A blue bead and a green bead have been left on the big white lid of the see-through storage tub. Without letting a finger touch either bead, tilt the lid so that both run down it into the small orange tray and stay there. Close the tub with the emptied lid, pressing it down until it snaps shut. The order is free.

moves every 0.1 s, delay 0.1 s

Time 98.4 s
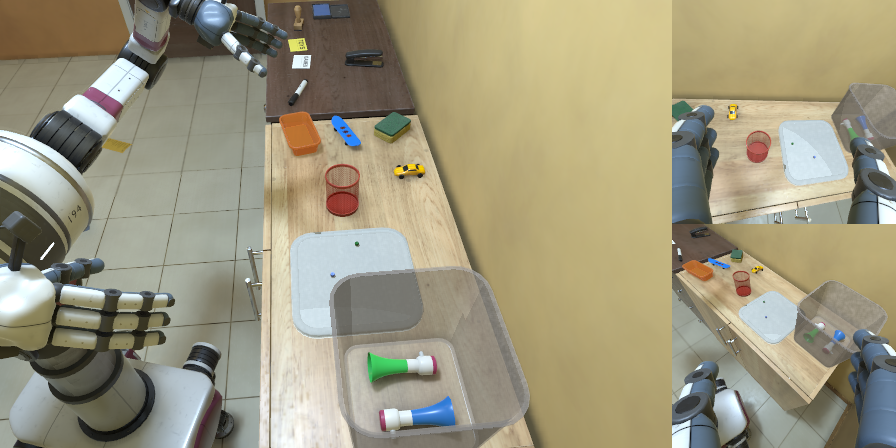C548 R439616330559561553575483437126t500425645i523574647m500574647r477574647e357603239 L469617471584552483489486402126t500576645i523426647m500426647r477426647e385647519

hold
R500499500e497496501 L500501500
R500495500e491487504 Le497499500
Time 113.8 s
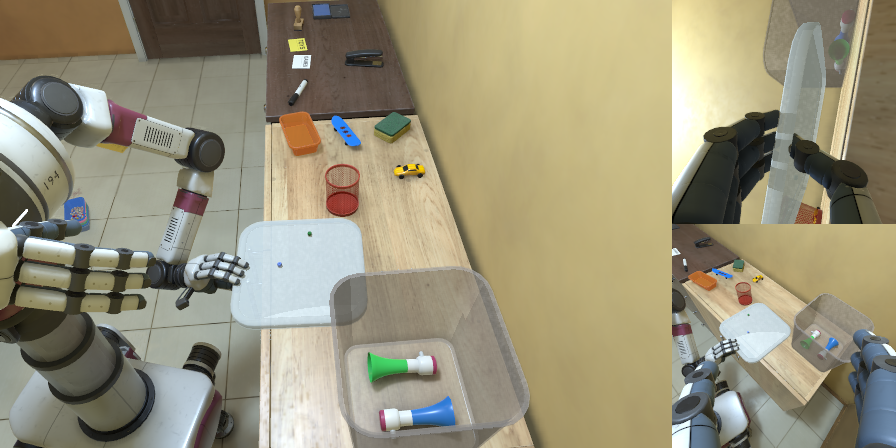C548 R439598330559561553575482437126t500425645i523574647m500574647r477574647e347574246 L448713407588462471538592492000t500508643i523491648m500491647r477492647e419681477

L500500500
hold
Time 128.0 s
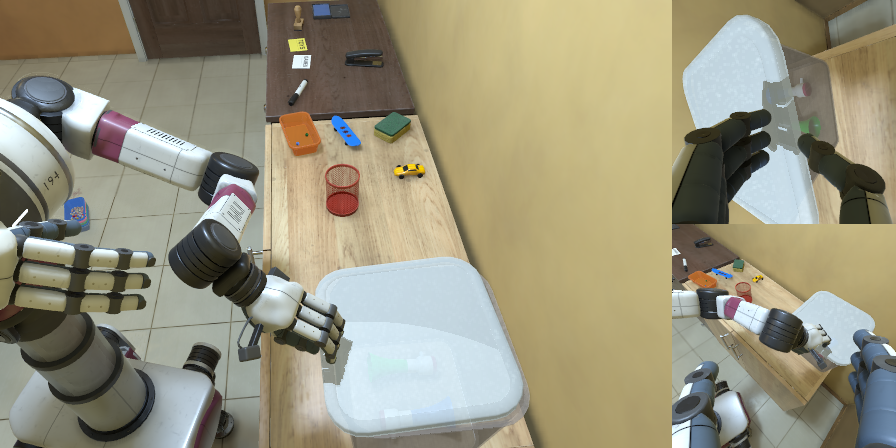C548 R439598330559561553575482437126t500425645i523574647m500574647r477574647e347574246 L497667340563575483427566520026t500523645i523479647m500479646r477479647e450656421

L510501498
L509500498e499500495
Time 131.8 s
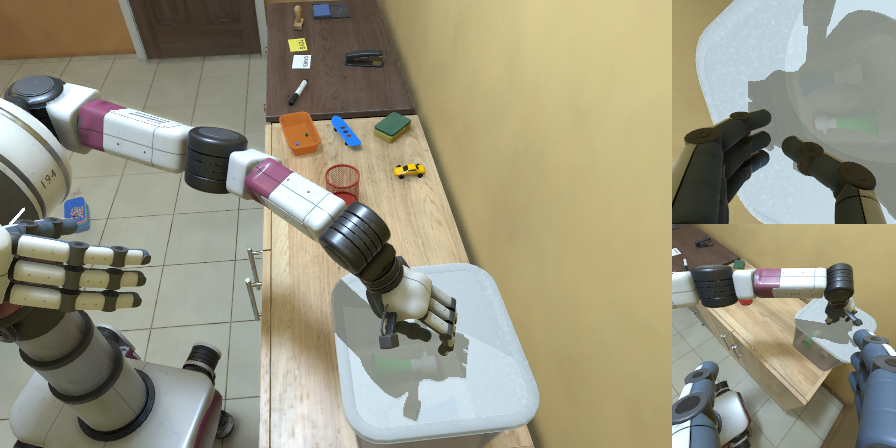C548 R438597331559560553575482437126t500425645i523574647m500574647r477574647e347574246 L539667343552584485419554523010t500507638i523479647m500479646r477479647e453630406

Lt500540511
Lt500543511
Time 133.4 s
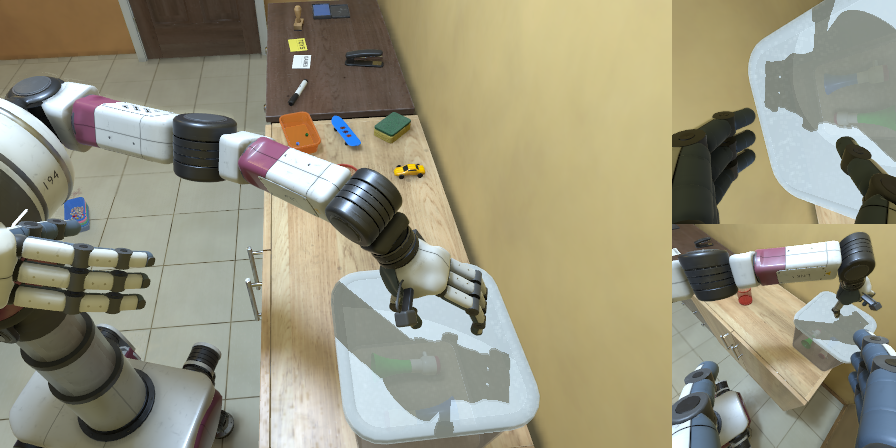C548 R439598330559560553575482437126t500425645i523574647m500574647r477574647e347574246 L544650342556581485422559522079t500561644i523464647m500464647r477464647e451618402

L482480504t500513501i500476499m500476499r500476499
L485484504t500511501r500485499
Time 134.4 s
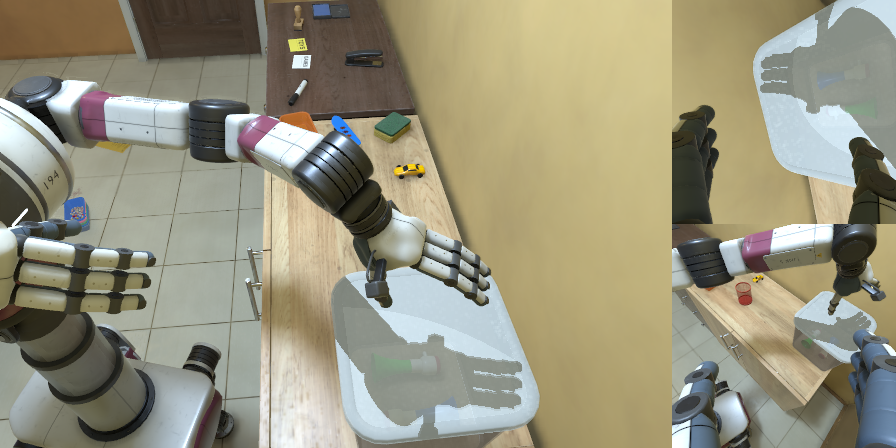C548 R439598330559561553575483437126t500425645i523574647m500574647r477574647e347573246 L534638345556581485422558522126t500575645i523426647m500426646r477426646e455619412

hold
hold
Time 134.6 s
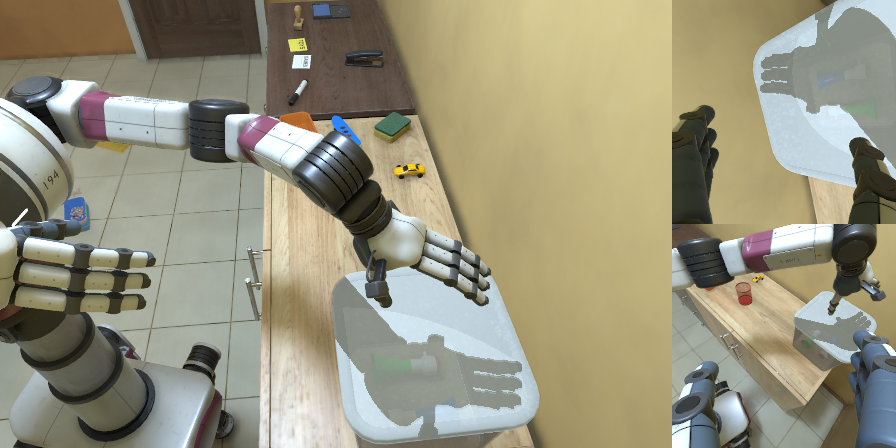C548 R439598330559561553575483437126t500425645i523574647m500574647r477574647e347573246 L534638345556581485422559522126t500575645i523426647m500426646r477426646e455619412

hold
hold
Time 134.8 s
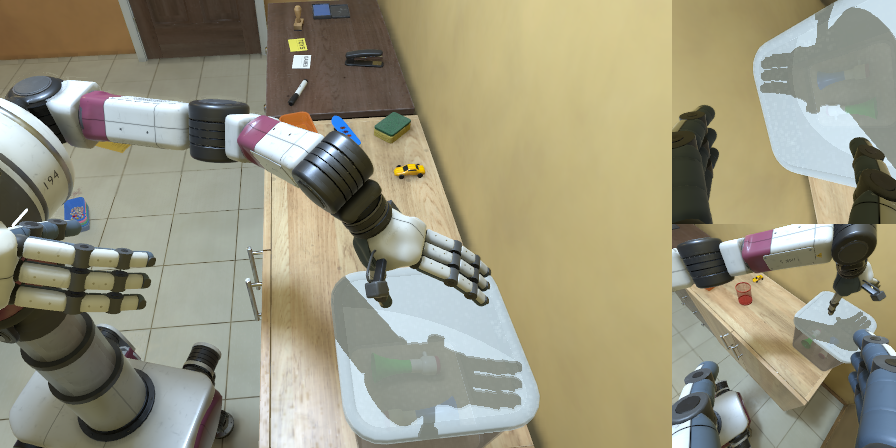C548 R439598330559561553575483437126t500425645i523574647m500574647r477574647e347573246 L534638345556581485422558522126t500575645i523426647m500426646r477426646e455619412

done
